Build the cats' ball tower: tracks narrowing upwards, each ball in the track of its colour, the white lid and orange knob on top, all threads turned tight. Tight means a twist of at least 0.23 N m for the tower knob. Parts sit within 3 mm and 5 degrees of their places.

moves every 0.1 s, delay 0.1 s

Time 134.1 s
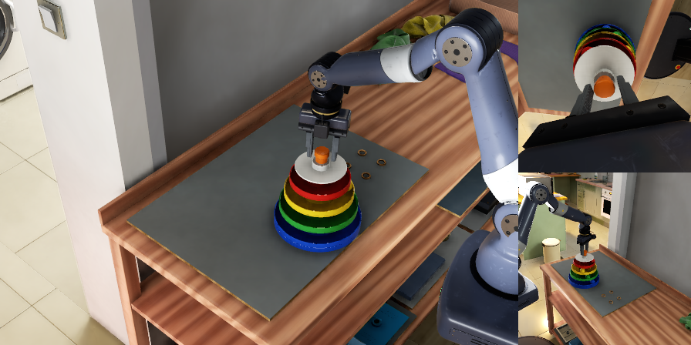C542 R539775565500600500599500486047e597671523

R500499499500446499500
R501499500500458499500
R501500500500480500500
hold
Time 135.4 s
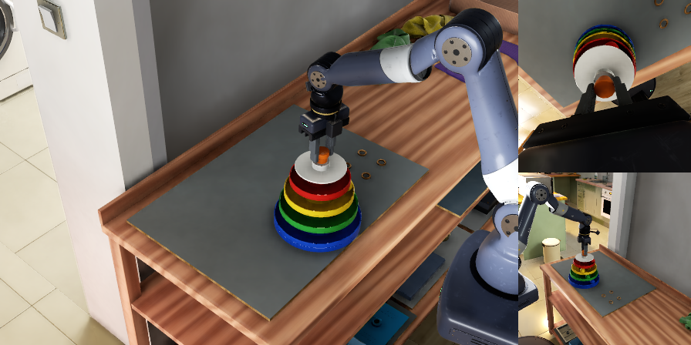C542 R538775565500600500582500557035e596671523

R501500500500555500500
R501500500500555501500
R501500500500554501500
R501500500499555501500
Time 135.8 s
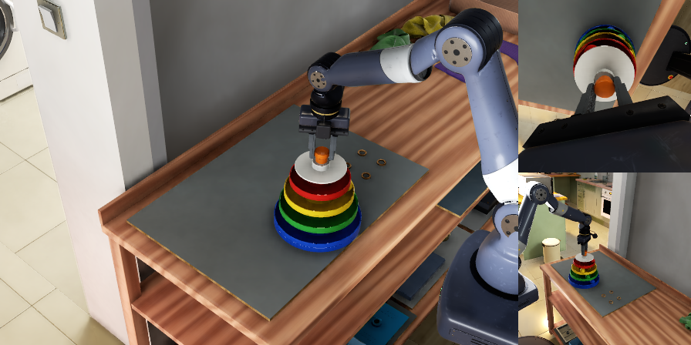C542 R538775565500600500598500478035e596671522

R501500500500554501500
R501500500500555501500
R501501500500555501500
R501501500500555501500
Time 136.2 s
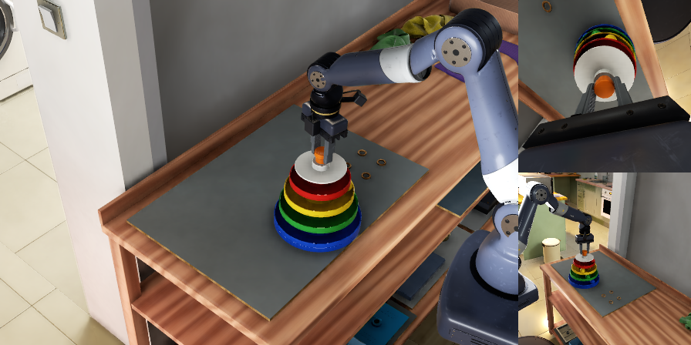C542 R538775565501600500550500413035e596671523

R501501500500555501500
R501501500500556501500
R501501500500554501500
R501501500500554500500
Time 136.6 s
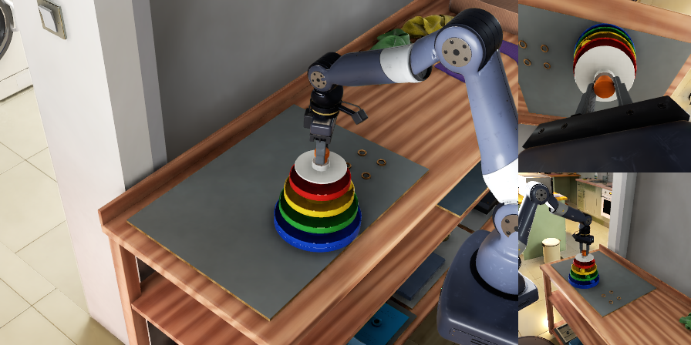C542 R538775565500600500469500405035e596671523

R501501500500555500500
R501501500500555501500
R501502500500556501500
R501502500500555501500
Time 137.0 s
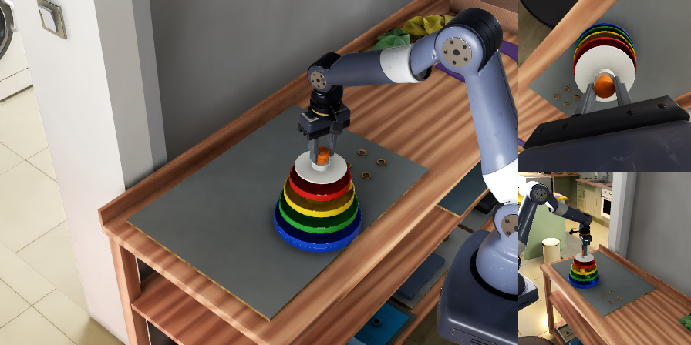C542 R538775565500600500409500459035e596671523

R501502500499555501500
R501502500499555501500
R501502500500555501500
R501502500500555501500
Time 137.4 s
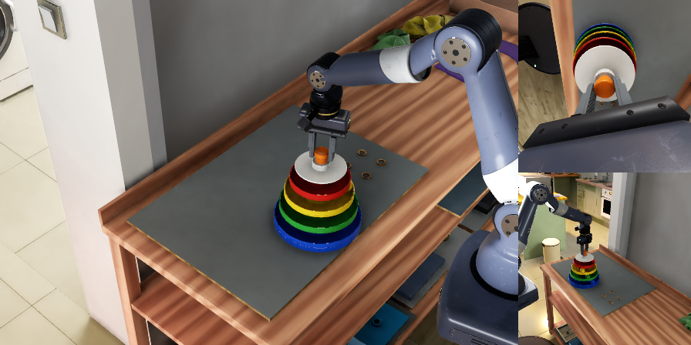C542 R539775565501600500408501540035e596671523

R501502500500555501500
R501503500500554501500
R501503500500555501500
R501503500501551501500
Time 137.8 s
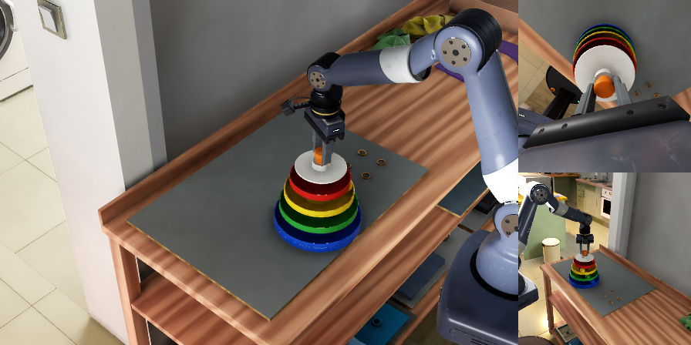C542 R539775565501600499468501595035e596671523

R501503500501533501500
R501503500500512500500
hold
hold
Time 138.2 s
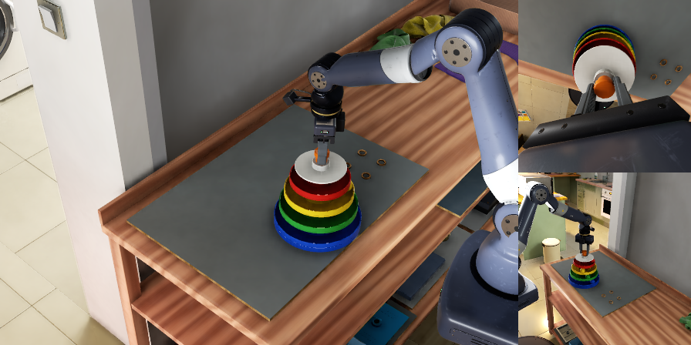C542 R539775565500600500506500600035e596671523

R501502500500514500500
R501502500500526500500
R501502500500520500500
R500502500500508500497
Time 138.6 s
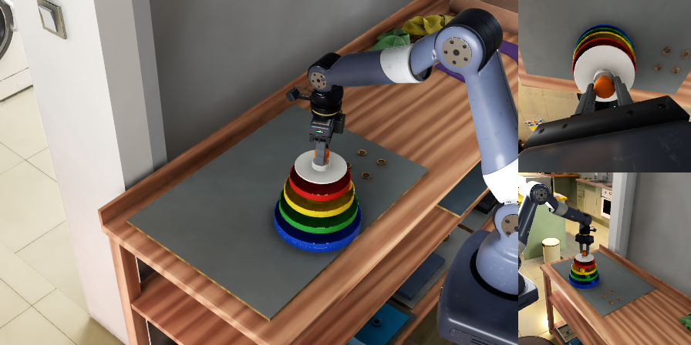C542 R539775565500600500527500596035e596671523

hold
hold
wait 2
R500502500500501500512
hold
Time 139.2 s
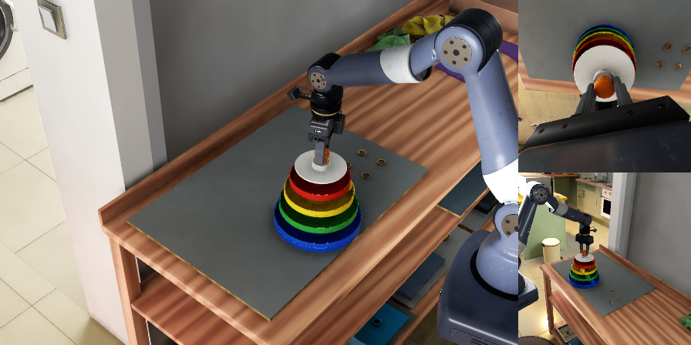C542 R539775565500600500529500596035e596671523

hold
hold
R501499500500488500500
R501498500500466500500
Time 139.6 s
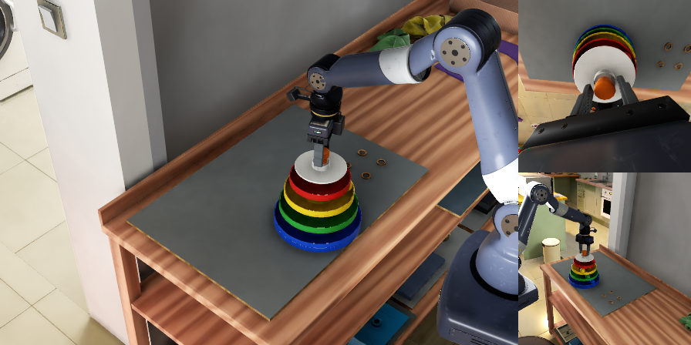C542 R538776565500600500530500595047e596671523

R501497500500452500500
R501497500500448500500
R501498500500458500500
R501499500500480500500
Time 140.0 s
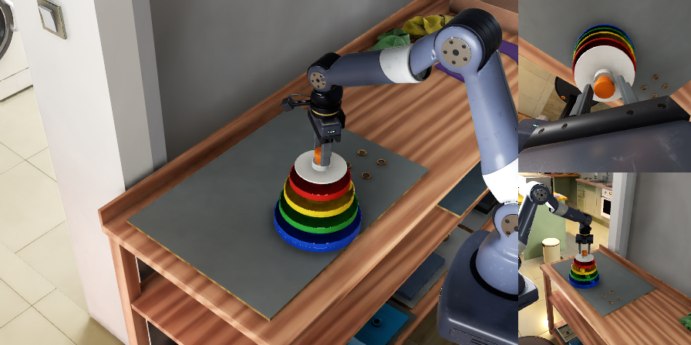C542 R538775565500600500467500595047e596671523

hold
hold
R501500499500500500486
hold
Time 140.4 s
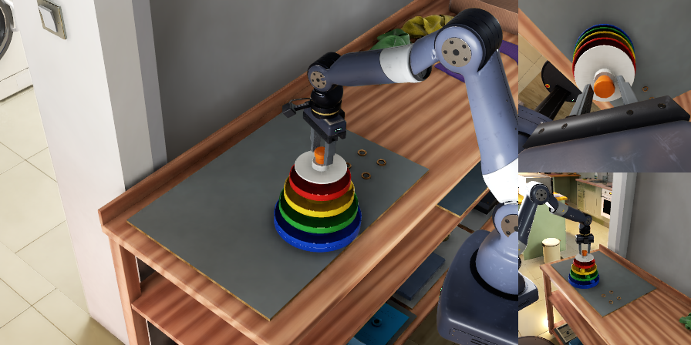C542 R538775566500600500451500587047e596671523

hold
R501499500
hold
hold
R501501500
R501502500
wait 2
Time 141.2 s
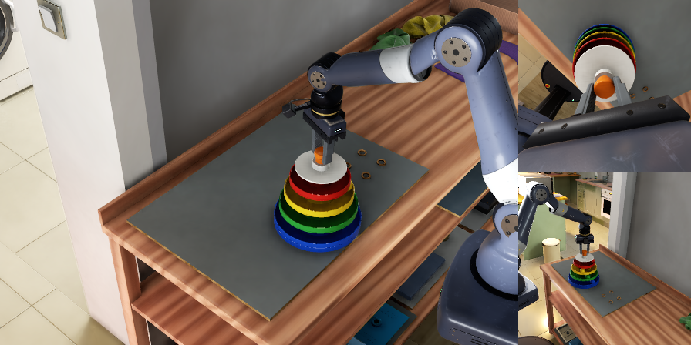C542 R538775565500600500451500587035e596671523

R501502500500508500500
R501502500500515500500
R501502500500512500500
hold
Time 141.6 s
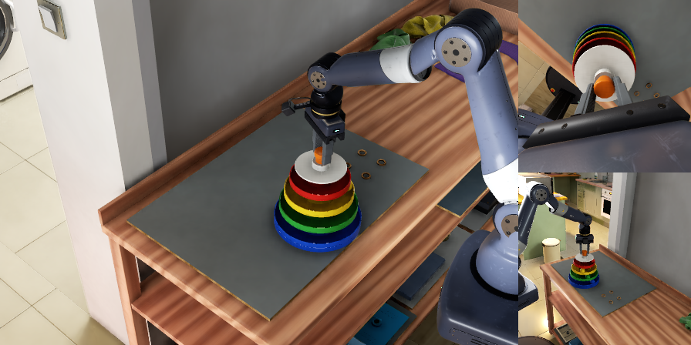C542 R539775565500600500461500592035e596671523

hold
R500502500500502500525
hold
hold
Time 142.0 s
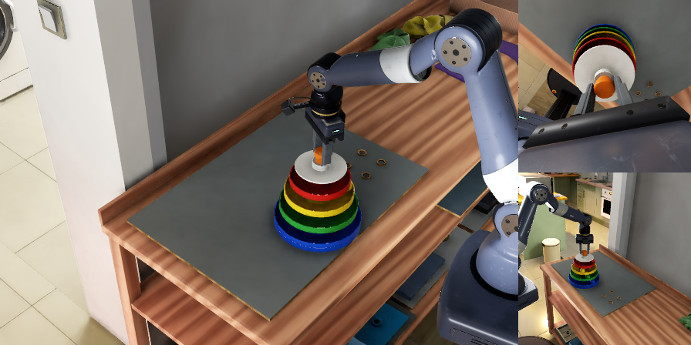C542 R538775565500600500463500593041e596671523

hold
hold
hold
R501498499
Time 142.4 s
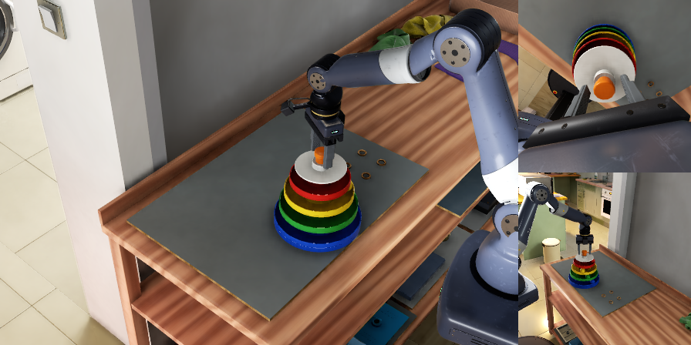C542 R538776565501600500464500593060e596671523

R501492499
R502483500500499501500
R503470499500496501500
R508460495500494500500
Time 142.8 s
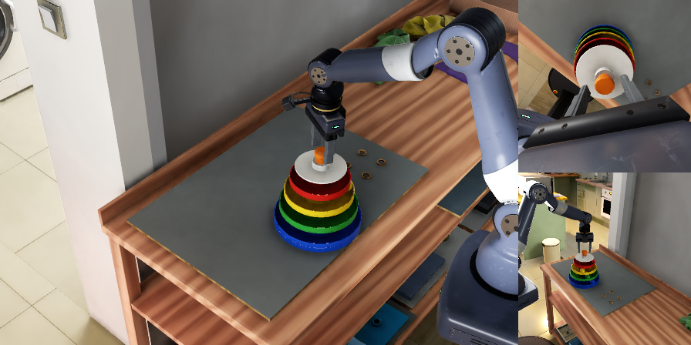C542 R539771565500600500463500593060e597670522

R518462485500492500500
R529471477500490500500
R536481473500489499500
R536488473500489499500
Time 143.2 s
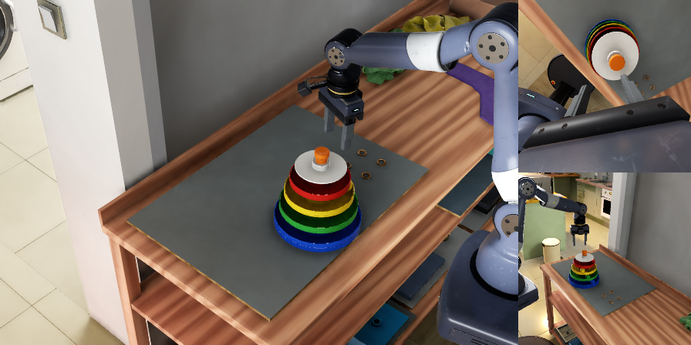C542 R548756558500600500450500587060e608664513

R528493479500492500500
R518496487500495500500
R508498494
hold
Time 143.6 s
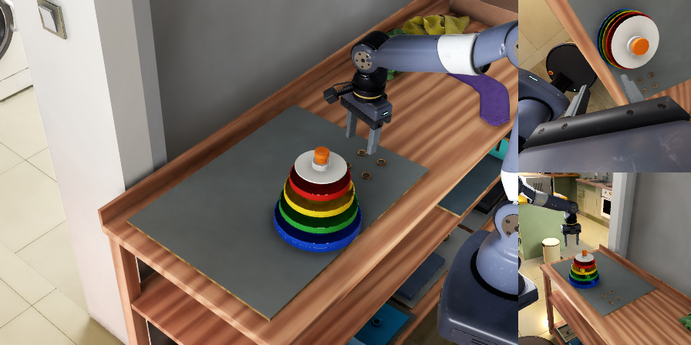C542 R558753550500600501441499581060e620659505

hold
hold
R501500500500499500500
hold
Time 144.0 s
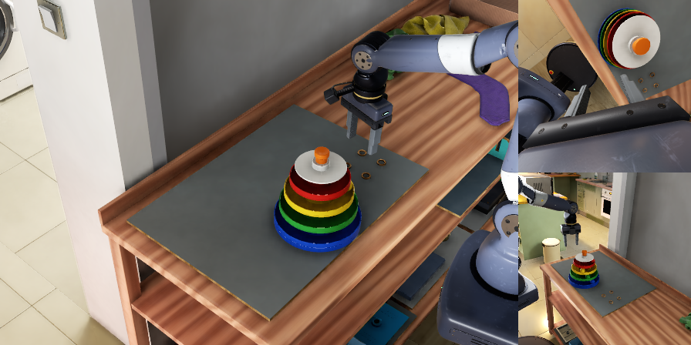C542 R558753550500600500441500581060e621659504

hold
hold
hold
hold
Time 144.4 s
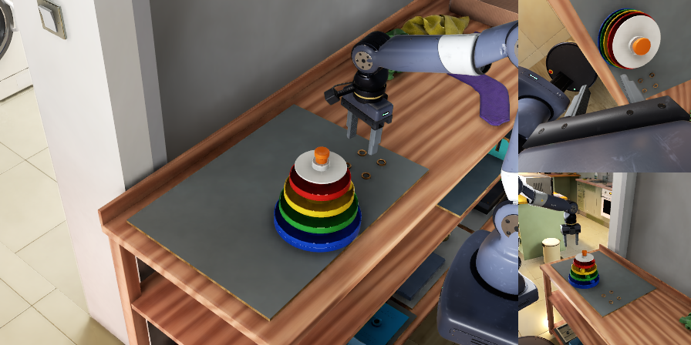C542 R559753550500600500441500580060e621659504

hold
hold
hold
hold
